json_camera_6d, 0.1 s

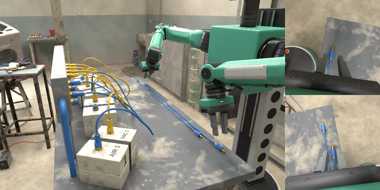R 29 -125 1414, -18 57 80, 94 -13 30, 22. L 275 129 759, 12 99 4, -94 13 -31, 28. Base. Camera 1270, -1 -93 -36
{"right": {"position": [0.029, -0.125, 1.414], "rotation": [-0.278, -0.811, 0.515, 0.944, -0.131, 0.304], "gripper": 0.022}, "left": {"position": [0.275, 0.129, 0.759], "rotation": [0.313, -0.001, -0.950, -0.942, 0.127, -0.310], "gripper": 0.028}, "base": [0.000, 0.000, 0.000]}

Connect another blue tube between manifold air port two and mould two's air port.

{"right": {"position": [0.023, -0.117, 1.438], "rotation": [-0.279, -0.811, 0.514, 0.943, -0.131, 0.305], "gripper": 0.022}, "left": {"position": [0.276, 0.141, 0.762], "rotation": [0.313, -0.002, -0.950, -0.942, 0.127, -0.311], "gripper": 0.028}, "base": [0.000, 0.000, 0.000]}
